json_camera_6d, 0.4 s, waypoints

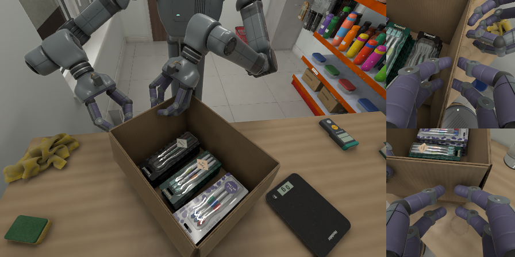R -227 -10 611, 50 82 29, -66 57 -49, 15, tips 22 -18 176, 22 16 175, -22 17 176, -22 -18 176. L -101 -63 631, -50 80 33, -80 -57 19, 5, tips 22 18 174, 22 -6 174, -22 -21 175, -22 8 175. Camera 657, 2 -64 -77
{"right": {"position": [-0.227, -0.010, 0.611], "rotation": [0.565, -0.056, -0.823, -0.658, 0.572, -0.490], "gripper": 0.015, "thumb": [0.022, -0.018, 0.176], "index": [0.022, 0.016, 0.175], "middle": [-0.022, 0.017, 0.176], "ring": [-0.022, -0.018, 0.176]}, "left": {"position": [-0.101, -0.063, 0.631], "rotation": [-0.345, 0.171, -0.923, -0.796, -0.574, 0.191], "gripper": 0.005, "thumb": [0.022, 0.018, 0.174], "index": [0.022, -0.006, 0.174], "middle": [-0.022, -0.021, 0.175], "ring": [-0.022, 0.008, 0.175]}}

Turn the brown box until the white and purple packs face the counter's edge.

{"right": {"position": [-0.247, 0.039, 0.571], "rotation": [0.600, -0.124, -0.790, -0.572, 0.623, -0.533], "gripper": 0.019, "thumb": [0.022, -0.018, 0.176], "index": [0.022, 0.021, 0.177], "middle": [-0.022, 0.017, 0.175], "ring": [-0.022, -0.017, 0.175]}, "left": {"position": [-0.151, -0.041, 0.610], "rotation": [-0.259, 0.178, -0.949, -0.852, -0.504, 0.138], "gripper": 0.000, "thumb": [0.023, 0.008, 0.169], "index": [0.022, 0.017, 0.162], "middle": [-0.022, 0.001, 0.166], "ring": [-0.022, -0.017, 0.161]}}
